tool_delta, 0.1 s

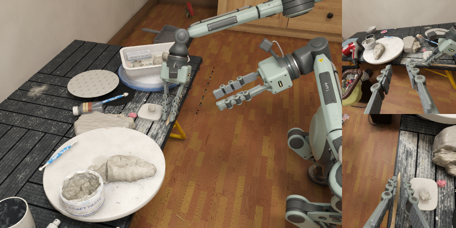R -10 650 809, -16 90 -40, -93 0 36, 11. L 128 486 671, -88 47 -5, -6 0 100, 37. Camera 972, 0 63 78, 100 1 0

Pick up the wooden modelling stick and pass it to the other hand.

R500500501500500500496 L500500500
